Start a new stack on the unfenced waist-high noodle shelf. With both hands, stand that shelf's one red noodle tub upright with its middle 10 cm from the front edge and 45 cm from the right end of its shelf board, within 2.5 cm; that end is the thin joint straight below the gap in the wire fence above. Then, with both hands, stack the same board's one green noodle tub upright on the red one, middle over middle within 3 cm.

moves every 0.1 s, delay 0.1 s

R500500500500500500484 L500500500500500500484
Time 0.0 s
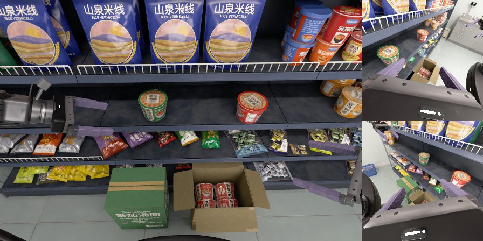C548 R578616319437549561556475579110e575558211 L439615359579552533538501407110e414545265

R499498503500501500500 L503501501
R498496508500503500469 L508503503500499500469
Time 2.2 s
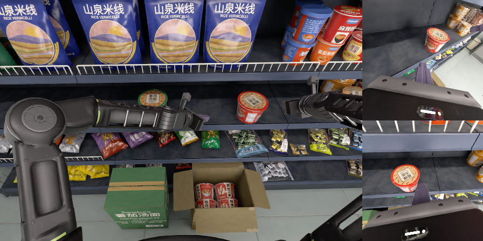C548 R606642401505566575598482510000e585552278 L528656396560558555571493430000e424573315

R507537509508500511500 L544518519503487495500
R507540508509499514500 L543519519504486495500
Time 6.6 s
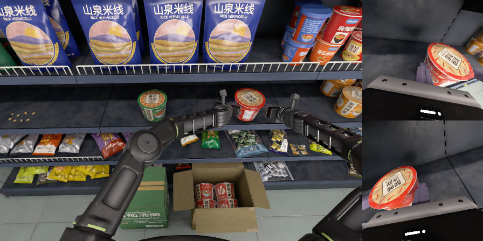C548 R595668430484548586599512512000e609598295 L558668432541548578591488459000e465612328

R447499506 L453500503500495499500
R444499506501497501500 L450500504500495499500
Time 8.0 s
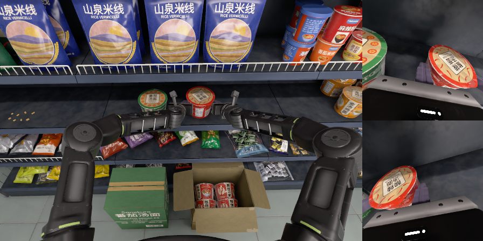C548 R540672438480548586598512516000e591599315 L503672438520548585598488483000e430607328

hold
hold
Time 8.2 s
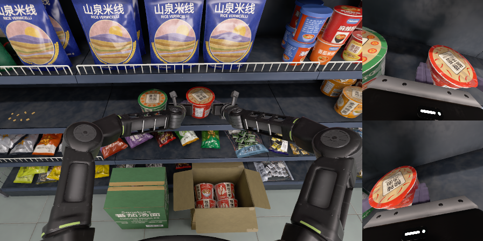C548 R540672438480548586598512516000e591599315 L503672438520548586598488484000e430607328

R498499498 L502499498
R499499498 L500499498
R502499498 L497499497
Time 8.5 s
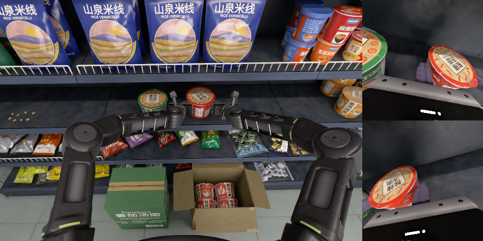C548 R540672438480547586598512516000e592599315 L503672438521548585598488483000e430607328

R505498496 L494499495
R508497489501500500500 L492498489502500500500
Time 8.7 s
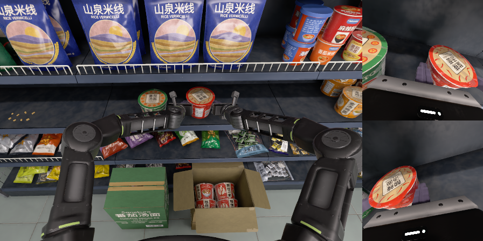C548 R540672438479548585598513517000e592599315 L503672438521548585598488483000e430607328

R508497481502500500500 L492497481503500500500
R507496471504500501500 L494496471504500499500
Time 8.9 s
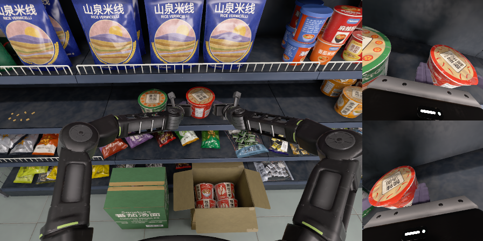C548 R542672436479547586598512517000e594599313 L501672436521547586598488483000e427607327

R504495464505500501500 L495495464504499499500
R499495462505500501500 L494494462505499499500
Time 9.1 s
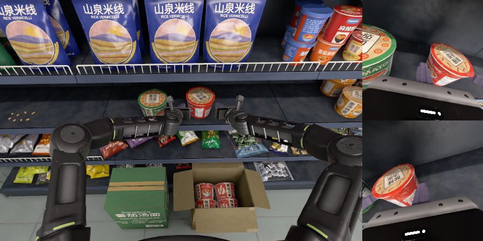C548 R544671430479545587598512517000e599600308 L500671430521544587598488482000e422606326

R493495464506500501500e519512480 L490495463506499499500
R483496472507500501500e511516490 L479497470506498499500
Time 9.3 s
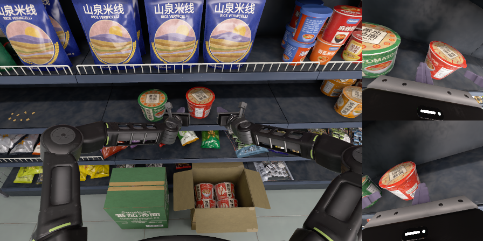C548 R544670422479542588598512517000e605602303 L499670422521541589598488483000e417606324

R474496480507500502500e504520499 L469497478507497499500
R463497489507499502500e497525508 L459498486507497499500
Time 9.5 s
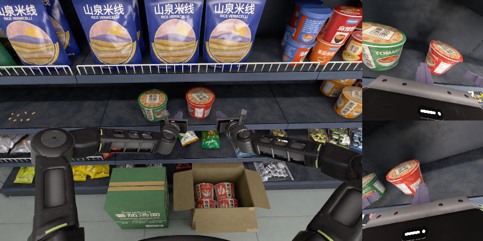C548 R541670416479537590598512518000e607605300 L495670415520537591598488483000e412607322

R456498495508498501500e489529517 L453499492508497498500
R453498497508498501500e483529520 L449498494508497498500
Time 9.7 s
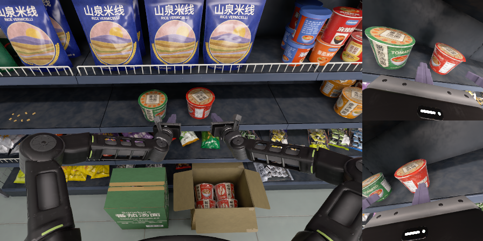C548 R531670413477531592597513520000e605614304 L484670411518531593598488485000e402609316

R453498497508499502500e480528521 L448498494508496499500
R453497497508499502500 L449498494508496499500
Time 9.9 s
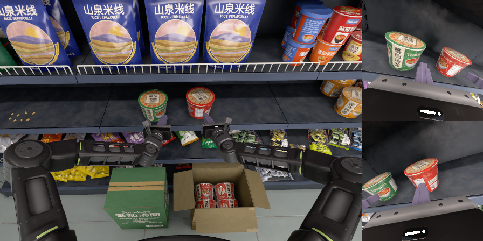C548 R523669412476526593597512521000e604616306 L475669411517526595598487486000e398609313

R453498498507498502500 L449499494508497499500
R455498500507498502500 L451498496508497500500
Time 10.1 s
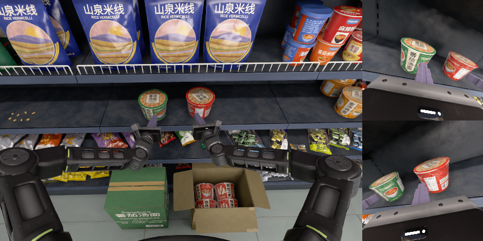C548 R513668412475520595597512523000e599622311 L464668409514521597599487489000e392610308

R459499502507499502500 L455499499507497500500
R466500504506499502500 L463499502506497500500e489505486
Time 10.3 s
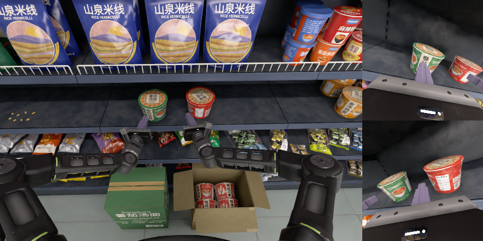C548 R503668413473515595596512525000e593627315 L453668409512515598599488490000e387611302

R473500505505499501500e487509507 L470499503505498500500e493505490
R483499505503500501500e483507508 L480499504504499500500e496505494
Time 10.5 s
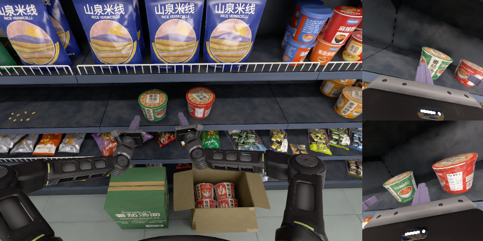C548 R495668414473510596596513526000e587632318 L445668409510511599599488491000e384612299

R490499504502501501500 L489500503
R496499501501500500500 L496500501501499500500
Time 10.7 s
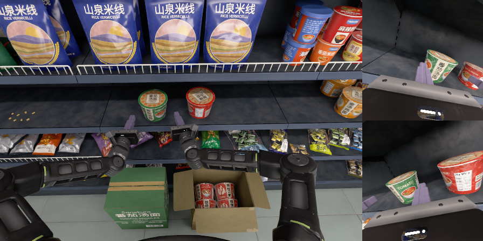C548 R490668415472508596596513526000e582634321 L440668410509507599599488492000e383613297

hold
hold
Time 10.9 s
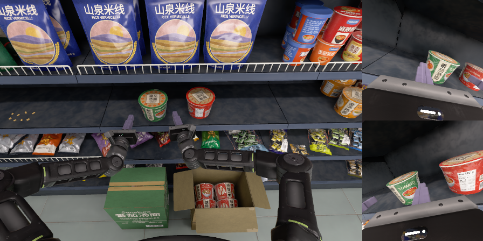C548 R489668416472507596596512527000e582634321 L439669411509507599599488492000e383614297

hold
hold
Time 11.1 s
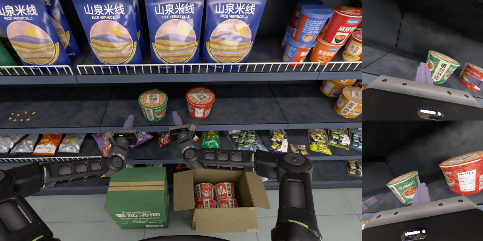C548 R489668415472507596596512527000e582634321 L439669411508507599599488493000e383614297

hold
R502499500
L502498499
hold
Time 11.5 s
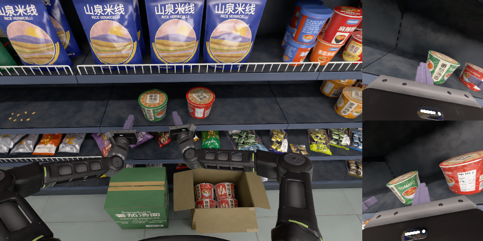C548 R490668416472507596596512527000e582634321 L439669411508507599599488493000e383614297

R501499499
hold
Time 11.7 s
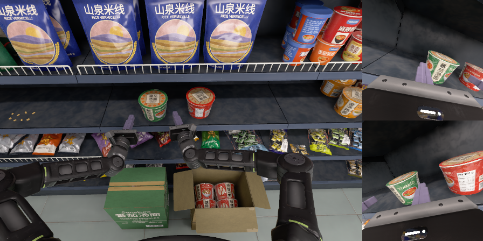C548 R490668416472507596596512527000e582634321 L439668411508507599599488493000e383614297

hold
R500499503 L500500504
R499500509 L501500510
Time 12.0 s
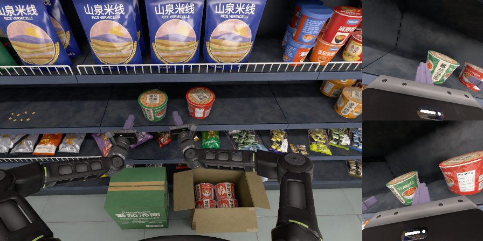C548 R490668416472507596596512527000e582634321 L439668411508507599599488493000e383614297

R496501517 L502501517
R494502523 L502501524
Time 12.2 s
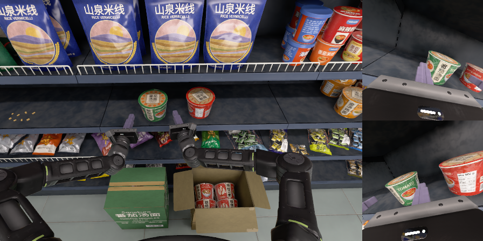C548 R489669419472507596596512527000e580634322 L439669414508507599599488493000e385615299

R492502528 L503502530
R490502530 L505502532
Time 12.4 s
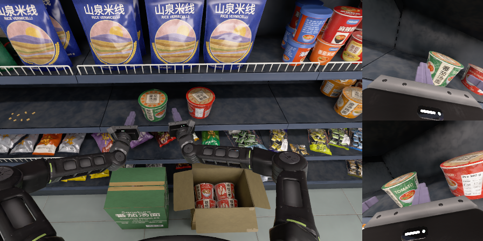C548 R488669423472507596596512527000e578635323 L440669418508507599599488493000e386616301

R489502527 L507503528
R488502520 L508502522
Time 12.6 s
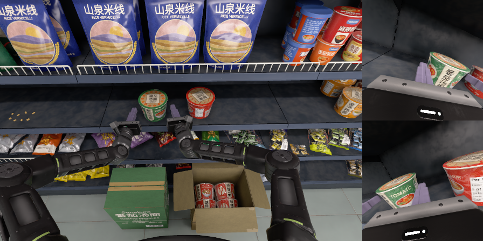C548 R485670432472507596596512527000e571636325 L441670427508507599599488493000e391619306

R490501511 L508500513
R492500504 L508499506
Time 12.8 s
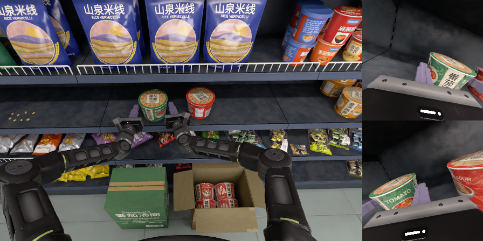C548 R483671435472507596596512527000e568636326 L442671431508507599599488493000e392620307

R494497501 L506497502
R496495500 L504495500
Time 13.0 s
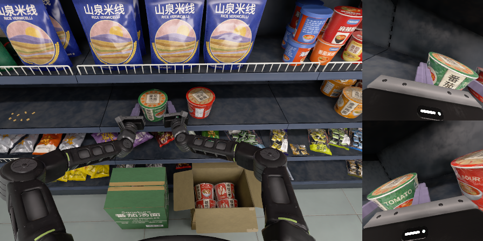C548 R481671437472507596596512527000e565636327 L444671433508507599599488493000e394621309

R497492498 L504492499
R498489497 L504489499
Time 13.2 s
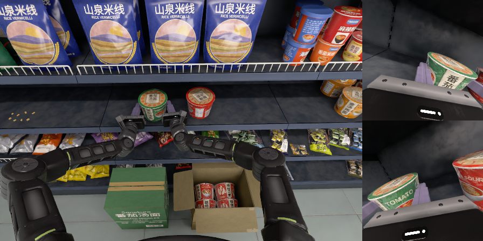C548 R481670437473507596596512526000e565636327 L444670433508507599599488493000e394620309

R498489498 L504489499
R498491498 L504492499
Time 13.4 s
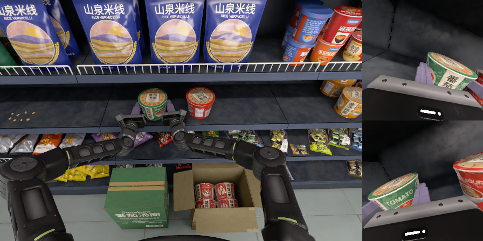C548 R481668437473507596596512526000e566635327 L444668433507507599599488493000e394619309

R497494498 L503495499
hold
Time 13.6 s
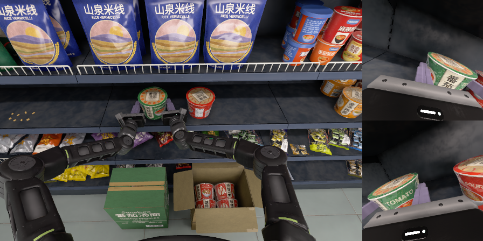C548 R481667437473507596596512526000e566634327 L444667433507507599599488493000e393618309

hold
hold
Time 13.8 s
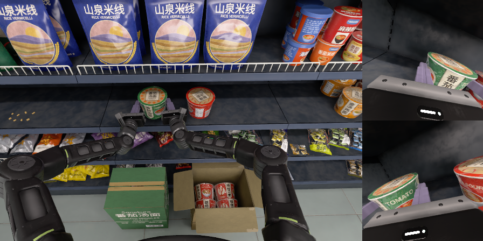C548 R481666437473507596596512526000e566634327 L444666433507507599599488493000e393618309

R501494498 L507494499500502500500
R505488497500500500500 L511488499
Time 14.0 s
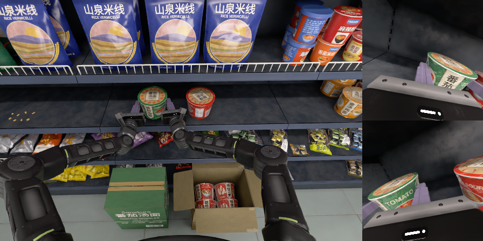C548 R481666437473507596596512526000e566634327 L444666433508507599599488493000e393618309

R511478497501501500500 L517478500500502500500
R517470497501501501500 L522470501500503500500
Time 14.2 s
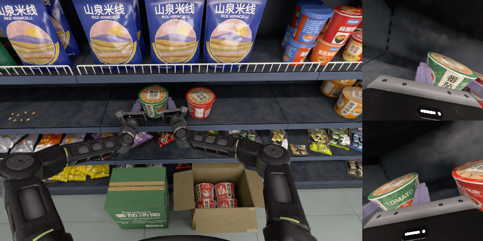C548 R483663436474508596596512525000e568632327 L446663433508507599599488493000e394616309

R522463497500502501500 L528463501500504500500e508475506
R525459497500502500500 L531460501500504500500e510471506
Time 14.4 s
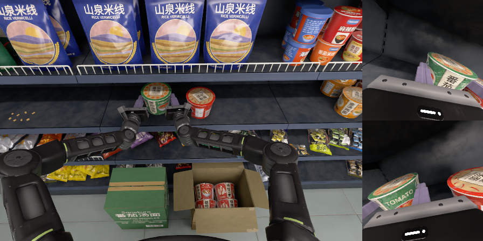C548 R487657436476507597596513523000e571629326 L451656434510507599599487491000e394612310

R528461498500502500500 L534461502501504500500
R532466499 L538466502501504500500
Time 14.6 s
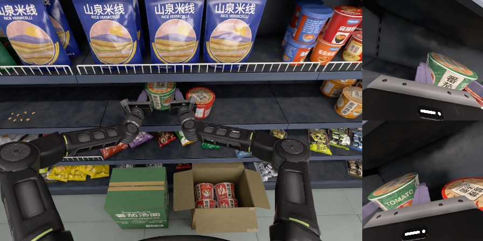C548 R494648436478507597597512521000e576623326 L457648435512507599599487489000e396606311

R537476501501501500500 L543476503500503500500
R542484502 L548484503
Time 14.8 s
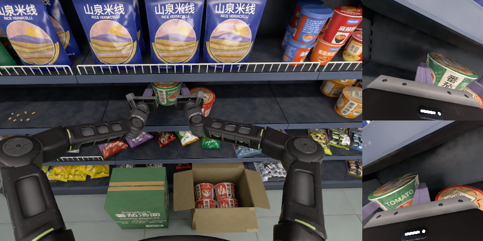C548 R501642436479507598597513520000e582618323 L465642435514507599598487487000e399602313

R546493503 L552492503
R548497504 L554497503
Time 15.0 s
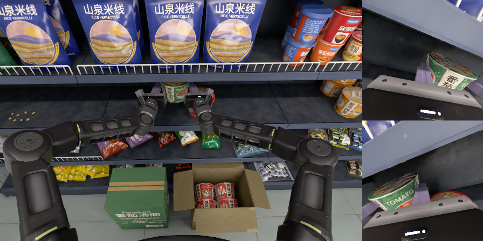C548 R514639437480507598597512519000e591615318 L477639437515507599598487486000e408602319

R548498504 L554500504
R546499503e523498481 L552500503
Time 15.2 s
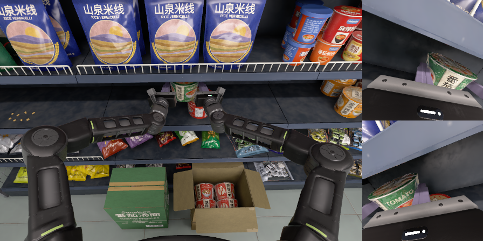C548 R522639438480507598597512519000e594615316 L486639438515507599598487486000e411602321

R539502502e517499485 L545502502
R529503502e511503490 L535503501
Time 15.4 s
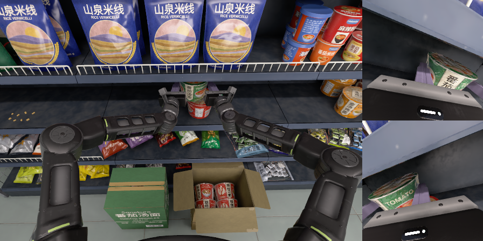C548 R534640439480507598597513519000e600614310 L498640439515507599598487486000e422606326

R516505501e506507493 L522505500e519505506
R506505499e502508498 L511506498
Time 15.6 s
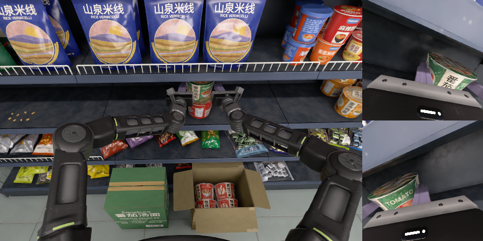C548 R539641440480507598597513519000e601614308 L502640439515507599598487486000e425606327

R500503498e500507500 L505504498
R497502498e498505502 L503503498
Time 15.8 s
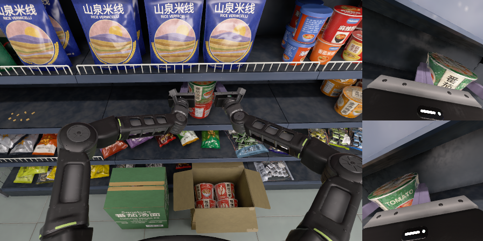C548 R540642440480507598597512519000e602615308 L503642439515507599598487486000e427607328

Re498503502
hold
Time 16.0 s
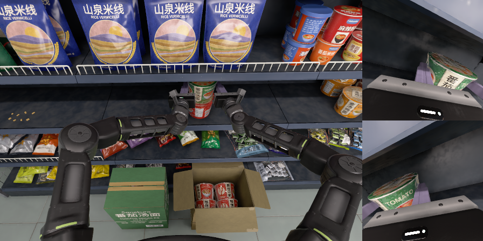C548 R540644440480507598597512519000e602617307 L503643439515507599598487486000e428608328

hold
L503499498500502500500
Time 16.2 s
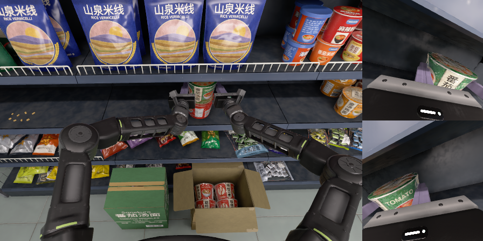C548 R540643440480507598597512519000e602617308 L503643439515507599598487486000e428608328

hold
L502499498
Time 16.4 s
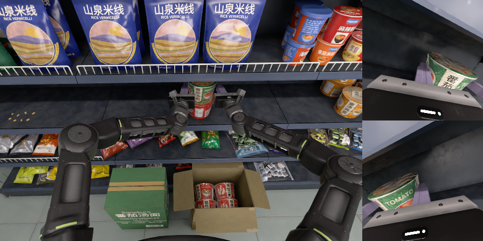C548 R540643440480507598597512519000e602617307 L503643439515507599598487486000e428608328

hold
R498499499 L501499498
R500499498 L499499498
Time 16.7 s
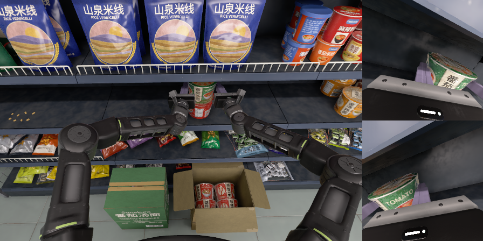C548 R540643440480507598597512519000e602617307 L503643439516507599598487485000e427608328

R503499497 L496499497
R506499495 L492499495
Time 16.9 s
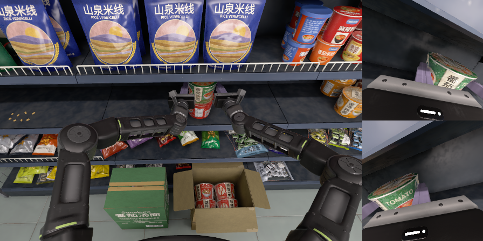C548 R540643440480507598597512519000e602617307 L503643439516507598598487485000e427608328

R509498489 L490499488
R510498481 L490498480
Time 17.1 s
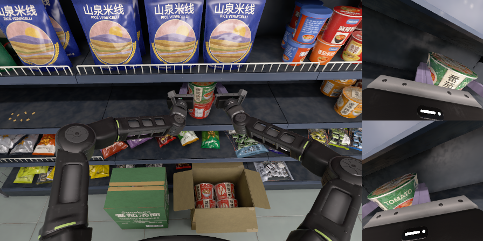C548 R542644439480507598597513519000e603617306 L502643438516507598598487485000e425607327

R510499471 L491499471
R509500464499500500540 L491499464499500500540
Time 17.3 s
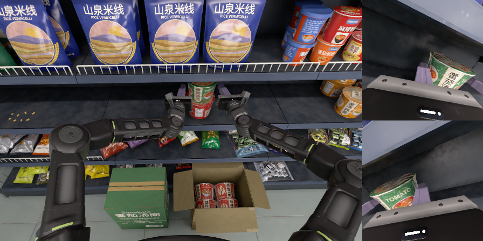C548 R544643435480507598597512519000e606617303 L500643434516507598598487485000e422606326

R510501460497500499540 L491501459497500501540
R511502457494499499540 L490503457495500501540
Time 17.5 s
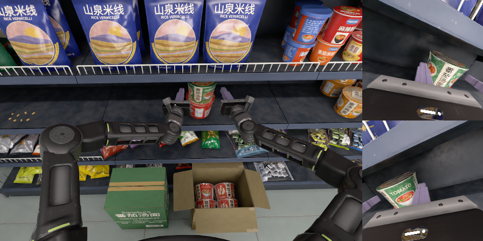C548 R547644426480508598597513519000e612613294 L497643424517508598598487485000e415603323

R512504455491498498540 L488506455491501501540
R513507455488498497540 L487507454488501502540
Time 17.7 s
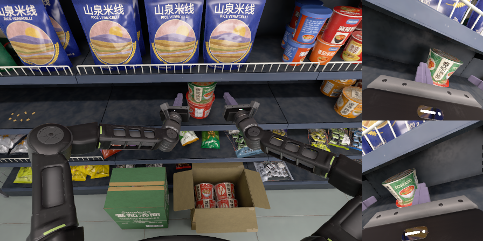C548 R549644418479512597597513519000e614610290 L496644417517512598598487485000e413601322

R512508459488498497540e502453471 L488507458487501502540
R511507465489499498540e497458476 L489507464488501502540
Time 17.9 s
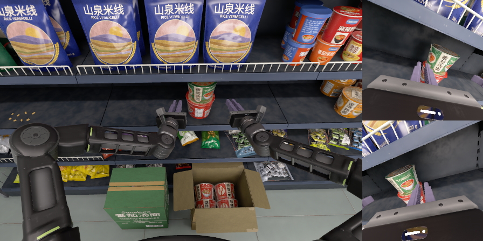C548 R552646406478523595597512520023e617596280 L493646405518523596598488485022e406594316

R508505475491499498540 L492506474491501502540
R505503484494499499540 L495503484495501501540
